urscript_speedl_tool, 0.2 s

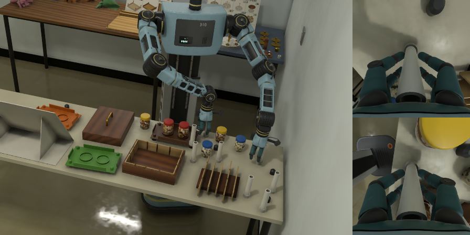R 248 1210 1668, 0 100 0, 7 0 -100, 23, tips 19 -20 130, 19 20 130, -19 20 130, -19 -19 130. L 498 1209 1486, -1 100 0, -43 -1 -90, 24, tips 18 21 130, 19 -20 130, -19 -21 130, -19 20 130. Base. Camera 1247, 5 56 82, 100 -9 0

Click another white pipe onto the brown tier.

speedl(in_tool([-0.003, 0.000, 0.002, 0.00, 0.00, 0.00]), a=5) # right
rq_move(250) # right
set_thumb([0.000, 0.024, -0.007]) # right
set_index([0.000, -0.031, -0.013]) # right
set_middle([0.000, -0.032, -0.013]) # right
set_ring([0.000, 0.034, -0.013]) # right
speedl(in_tool([0.001, -0.001, 0.005, 0.01, -0.02, 0.00]), a=5) # left
rq_move(214) # left
set_thumb([0.000, -0.009, 0.003]) # left
set_index([0.000, 0.001, 0.005]) # left
set_middle([0.000, 0.000, 0.000]) # left
set_ring([0.000, 0.000, 0.000]) # left
set_base([0.000, 0.000, 0.00])
